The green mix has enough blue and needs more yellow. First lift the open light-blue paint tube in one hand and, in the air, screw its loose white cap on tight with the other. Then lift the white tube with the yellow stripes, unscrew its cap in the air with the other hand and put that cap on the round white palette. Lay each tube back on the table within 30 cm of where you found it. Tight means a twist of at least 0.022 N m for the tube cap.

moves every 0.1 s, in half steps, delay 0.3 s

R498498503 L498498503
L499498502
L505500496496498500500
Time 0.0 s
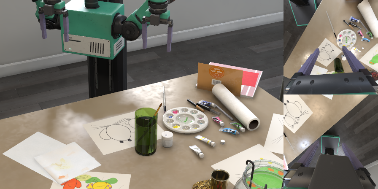C530 R423679655500600500405500530080e396649716 L517683643500600500595500470080e529647712

L513500487491492499500
L521502476486488501500
L530504465481484500500
L540504456475480499500
L549504445469476500500e526522504
L557502436464474502500e530528504
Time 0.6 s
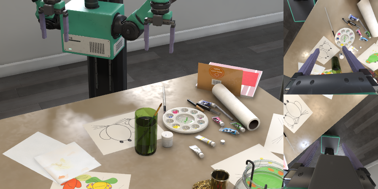C530 R423679655500600500405500530080e396649716 L520683639500600494597499475080e531648712

L565500429460472502500e531528507
L571494424455472501500e533532508
L572490417450474503500e534538506
R498500503 L570486414445476502500e534544506
L564482412442478503500e533548503
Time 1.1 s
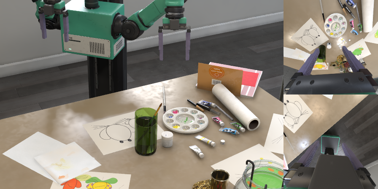C530 R423679655500600500405500530080e396649716 L535685623503594466600497499080e537654714

L549476413440484504500e532552501
L530468413437494504500e532558498
L505458417436502506500e527562493
L480448428434512505500e522562490
L462430443433520500500e517556491
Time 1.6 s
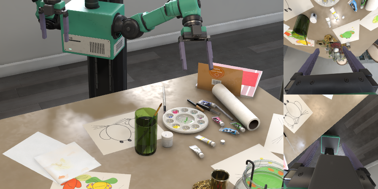C530 R423679655500600500405500530080e396649716 L553681599511567427598506519080e546666714

L459406467431524487500e513548494
L467392497433526472500e511536502
L476394525439528454500e509522512
L472414544449528442500
L457444549456528432500e507526511
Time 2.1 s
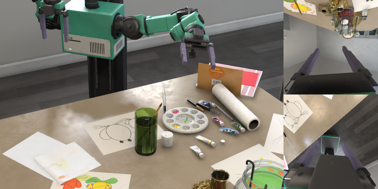C530 R423679655500600500405500530080e396649716 L549665582499514401599513501080e551680712

L442470547462528426500e505532499
L432496541468524421500e503532490
L426518535473522416500e502532485
L425540528477520414500e500528481
L430562519484520414500e497520477
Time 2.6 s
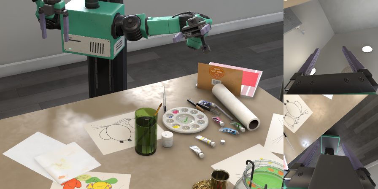C530 R423679655500600500405500530080e396649716 L538646591469479407587455481080e553686716

L442580515488520414500e497520473
L457594509494518415500e495514474
L475602504501516417500e495508474
L495606501506512420500e493504473
L514602504511510423500e492502474
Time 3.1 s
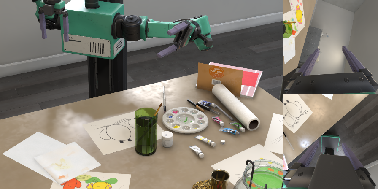C530 R423679655500600500405500530080e396649716 L520660597442499419524404484080e553692711

L533596503514506425500e490498473
L548586505516502430500
L562574509520500435500
L573560511521496441500
L577548515521494445500e490492478
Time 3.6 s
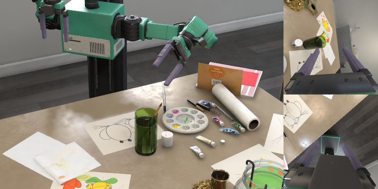C530 R423679655500600500405500530080e396649716 L521688597450547427450416480080e551693705

L579534519522492451500e489490484
Re502504497 L579522524521490457500e493480489
L575514526519488460500
L584506531520486458500
L572498531518488466500
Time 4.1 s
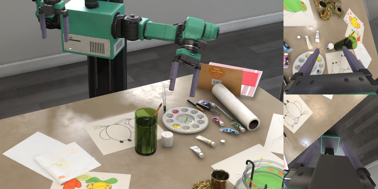C530 R423679655500600500405500530080e396648716 L541704600487578438416458465080e549691701

L554496527514488476500
L541494522511490481500
L529494517510492487500
L520494514507494492500
L511496509503498495500
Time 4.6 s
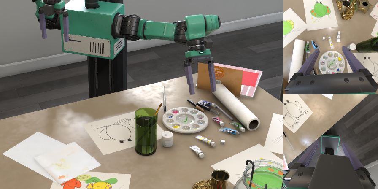C530 R423679655500600500405500530080e396649716 L559706607517586452413491452080e548688699

hold
hold
hold
hold
L498496503
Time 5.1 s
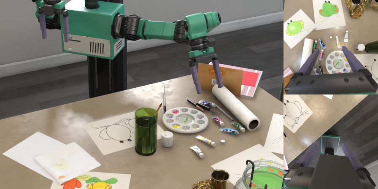C530 R423679655500600500405500530080e396649716 L564706609525587457414500449080e547687699

L497494505
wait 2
R498502503500500500494 L500500500500500500491
R497516510500494500500 L505514491
R494536518500486500482e460492516 L511534481500500500473
R489558526500476500500e437498516 L519556467
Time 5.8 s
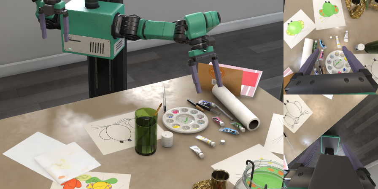C530 R423679655500600500405500530080e396649716 L564705609525587457414500449080e548687699

R487574534498468499485e427502517 L527572455498500499480
R485586540498464499500e425514513 L530582450
R486592543500462500488 L530582453
R487588541503464499500 L521574468
R487578537503468499495 L511562486
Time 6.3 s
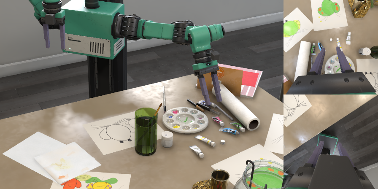C530 R421692660500600500401500514047e383648720 L569717602525587458414500449033e546688695

R490558529500474500500 L506542494
R493538519500482500500 L505524496
R496518511 L501510498
hold
hold
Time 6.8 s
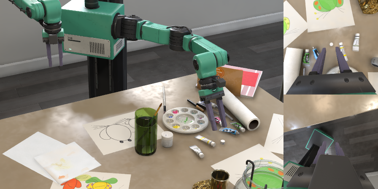C530 R418714669500600499402500482030e368653723 L574736594526587458414500449033e542691690

hold
hold
hold
R498498503
hold
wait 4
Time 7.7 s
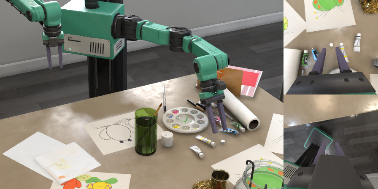C530 R417717670500600500402500479030e367654723 L574738593526587457414500449033e542692689

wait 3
L503516490498500499500
L509534477497500498500
L509536477
L505526484
L502512492
hold
hold
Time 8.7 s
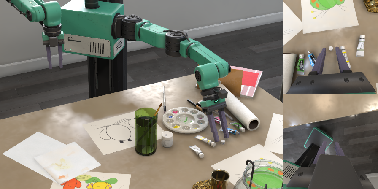C530 R417717670500600500402500479030e367654723 L576745589526586456414500449033e538693685

L498496503498500499492
hold
hold
L500496504500500500492
hold
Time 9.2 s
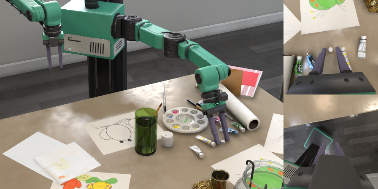C530 R417717670500600500402500479030e367654723 L576746588526586456414500449033e536694683

L498498503500500500492
hold
L498498503500500500494
hold
L498498503500500500494
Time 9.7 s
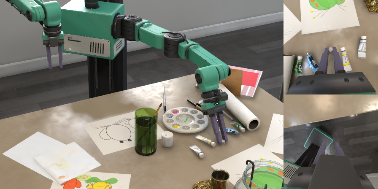C530 R417717670500600500402500479030e367654723 L576746588526586456414500449014e536694683

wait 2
L496474502503508499500
L493448503507518500500
L478424513511532502500
L461416523513540501500
L449444535512538500500
L441480541509530501500
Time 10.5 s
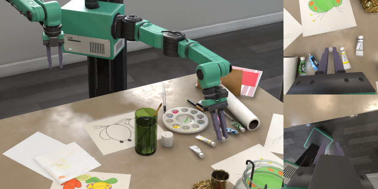C530 R417717670500600500402500479030e367654723 L576741588523587456411501455014e534692681

L436498546508526502500
L424500550507530504500
L405502562507538504500
L390502572509544505500
L385504576509548505500
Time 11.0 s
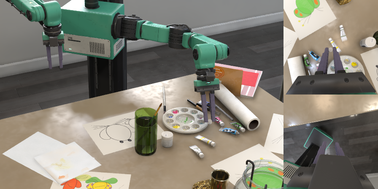C530 R417716670500600500402500479030e367654723 L562729596510591459401504485014e542689690

L382504577507548504500
L382504577506546506500
L383504575505548508500
L383502575502548508500
Re502500497 L385504576500546507500e507514520
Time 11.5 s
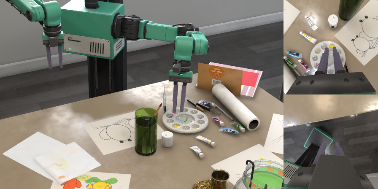C530 R417717670500600500402500479030e367654723 L534730614493593463403502525014e551694705

L384504578498546508500
L382502577497548510500
L382502577497546510500
L385502576494546510500
L386502574491546511500
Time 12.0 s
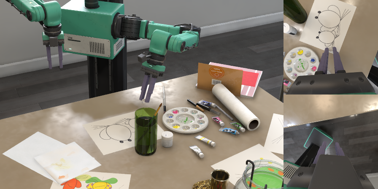C530 R417717670500600500402500479030e367654723 L503731634474592470423499564014e553697712

L400512566491540511500
L428532550495528509500
L456546532497516505500
L479552516
L495546509
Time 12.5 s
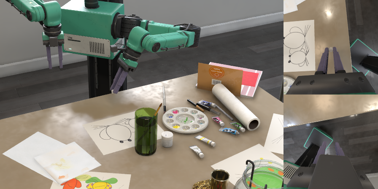C530 R417717670500600500402500479030e367654723 L474733653456587478455500589014e553697711

L500534504
L499518502499500502512
L499508502
L499500502500500500500
hold
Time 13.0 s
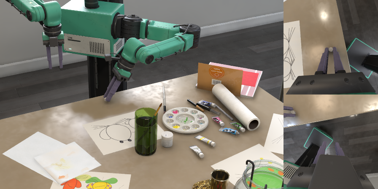C530 R417717670500600500402500479030e367654723 L468745657453586480462500592014e553697712

hold
hold
L506476506
L514452508e502506513
L528426507e504508516
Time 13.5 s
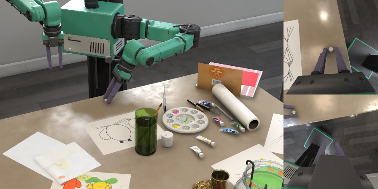C530 R417717670500600500402500479030e367654723 L468746657452586480462500592026e553697713

L543414502501496498500e502508513
L563434488510480494500
L572464477517464491500
Re488520488 L547486484511472493500
Re480538479 L516496496
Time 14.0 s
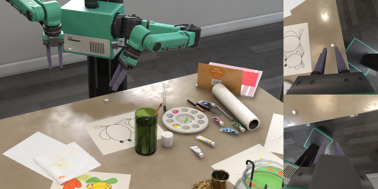C530 R417716670500600500402500479030e367654723 L476730657454586479459500591026e554699716

Re481542477
Re484542476
Re488540477 L504498498500498500500
R509500501 L538500483507480497500
R518504497 L577502464514458492500
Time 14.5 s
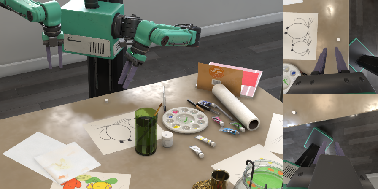C530 R417717670500600500402500479030e364660719 L484727654460589479445495583026e554699716

R531506495 L598502456516448489500
R542508492 L599502454513446489500
R551510488 L599502454510444487500
R558512485 L599500454507444488500
R562512486 L599500454506444490500
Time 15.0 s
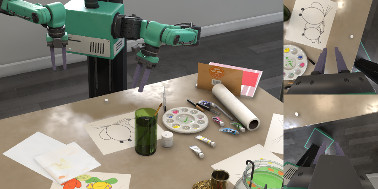C530 R422718669500600500402500479030e365665714 L501728646472593477422492562026e554698716

R566512486 L599502454504444489500
R568514484 L599500454500442488500
R568514484 L599500454498442487500
R568514484 L599498454497444489500
R566514483 L599498454494444490500
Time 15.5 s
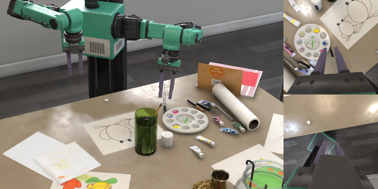C530 R440721665499600500402499479030e379666706 L529728633493596475401496514026e554696713

R565514485 L599498454490444489500
R565514485 L599498454488444488500
R560516485 L599498454486444489500
R552520487 L599498454486444489500
R533526492 L597498455483446490500e472482453
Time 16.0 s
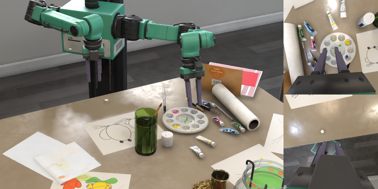C530 R458726660499600501402500479030e397670701 L556729620515595473408503461026e551694706

R511534497 L591500456481450489500
R500530500 L567514470486464489500
R499522502 L536536482491480492500
R498516503 L520536491
R498512503 L512526495
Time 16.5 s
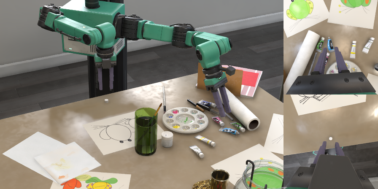C530 R468733657499600500402499479030e410676700 L582730607534590474437501422026e545690694

R498506503 L505512499
L499502502498500499500
hold
R499498502
hold
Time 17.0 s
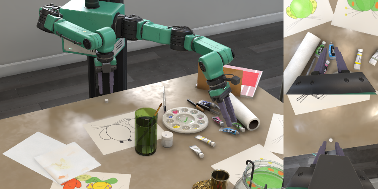C530 R468737657500600500402500479030e409677699 L586738605538588473442500419026e543691690

hold
hold
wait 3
R498522503 L508518495500496500500
R498544503 L515536490500492500500
R497544501 L513538489500492500500
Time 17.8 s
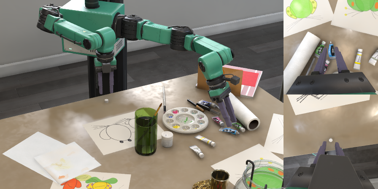C530 R468737657500600500402500479030e409677699 L586738605538588473442500418026e543691691

R498532503 L511528493
R498516503 L505512499
L500500504498500499500
hold
R501498503500500500470 L498498503500500500474
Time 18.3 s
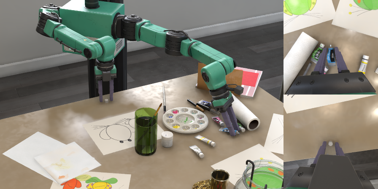C530 R468746657500600500402500479030e409681698 L590746602539589475446500416026e537693684

hold
hold
hold
hold
hold
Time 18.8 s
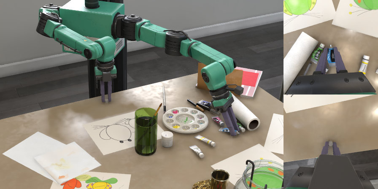C530 R468746657500600500402500479014e409681698 L590746602539588475446500416020e537693684

R496492502500502496500 L495474504
R495486501501506491500 L494446506
R493478503501510487500 L487416511
R492472502502512485500 L476400513500502500500
R489466503504516481500 L457414518506514501500
R490462501504518477500 L437440523513530505500
R490460501505520475500 L421466527517542510500
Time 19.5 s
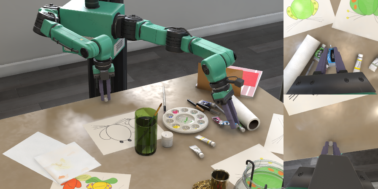C530 R468744657506600500402506483014e404680697 L589736603539589475446500416020e538689685

R488460500508520475500 L408484529521550512500
R485462498511520474500 L403494531518554513500
R481464496511520474500 L400498531515556514500
R478466494510520476500 L399498533512556514500
R475468492510518476500 L399496533511556516500
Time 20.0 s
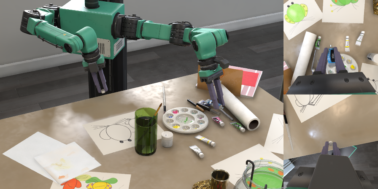C530 R465734657527596502404527501014e391679698 L571721609527593475423505436020e543687692

R474470489513518475500 L397496532510556515500
R471474485515518474500 L398496530505556515500
R470476484514518476500 L399498533502558515500
R467474485514518476500 L399496533501558517500
R467474485514516476500 L399494533499556518500
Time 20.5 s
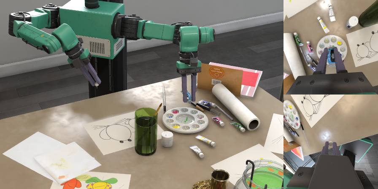C530 R459725654549587505415547522014e377683700 L544721617503597477401499483020e547690697

R468474483515516474500 L399496533497556517500
R468476483517516475500 L400496531493556516500
R467476485519514476500 L398494530490556517500
R467474485519512476500 L399494533489554519500
R467474485517512475500 L399494533486554520500
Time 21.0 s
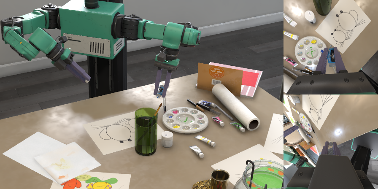C530 R451718649569572506433561543014e368690703 L517720625479596481407487535020e548692700

R467474485520512475500 L399494533483554520500
R467474485521512476500 L399492533481552521500
R470476487518510478500 L400492531479550520500
R477480488516508481500 L400492531476550521500
R494490494513504487500 L402492532475548522500
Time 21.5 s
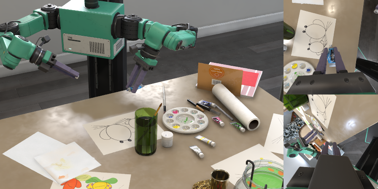C530 R441712644585552508454564561014e365696705 L491719633457589486439482577020e549693700

R513498498507502492500e506506494 L405492530474542520500e494496490
R520504502502502497500e505506496 L419488522479532516500
R519506504e505510499 L435484512487520511500
R516506505 L452488506
R512504503 L468490502498502503500
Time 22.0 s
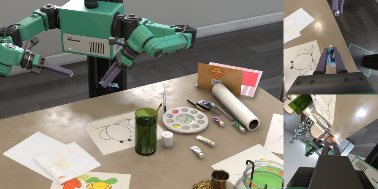C530 R438708641592538509468561572014e365699705 L464718641437577492481495598020e548693698

L486492501
hold
hold
hold
hold
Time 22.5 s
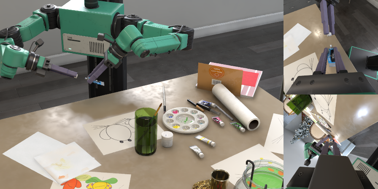C530 R442710641592538509468561573014e366701704 L453715642432573493490500600020e545692693

hold
hold
L501500503
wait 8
R516504505
R531508507
R533510508
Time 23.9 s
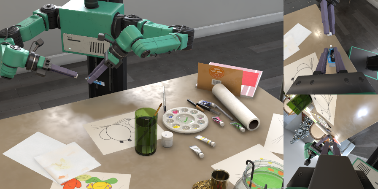C530 R442710641592538509468561573014e366701704 L454715642432573493490500600020e545692693

R522508506
R511504504
hold
hold
hold
